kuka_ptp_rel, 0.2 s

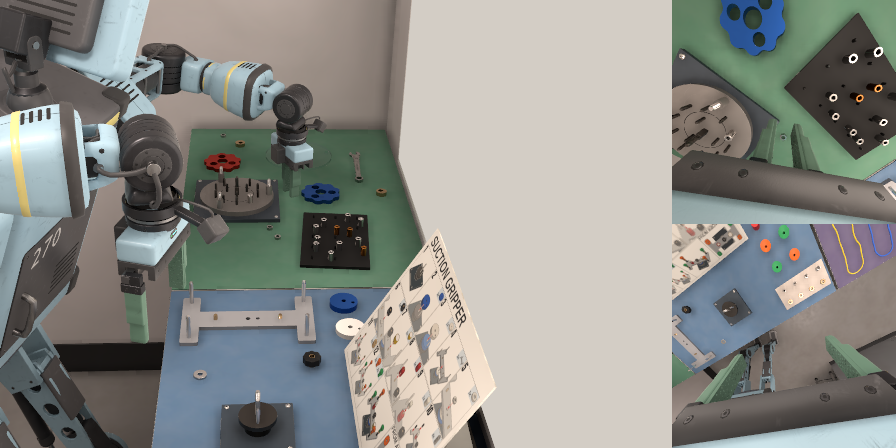R joints -1 135 35 96 132 -91 29, 436 -345 390, 0 0 -100, 0 -100 0, 110. L joints -28 85 41 103 85 -85 54, 357 565 85, 0 1 -100, 70 -71 -1, 21. Torso joints 462. Base. Camera 833 -1208 1047, -18 85 -50, 97 23 4

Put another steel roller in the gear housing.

L: PTP_REL {A1 -2.73, A2 11.62, A3 -4.69, A4 -6.83, A5 7.96, A6 8.85, A7 2.59}
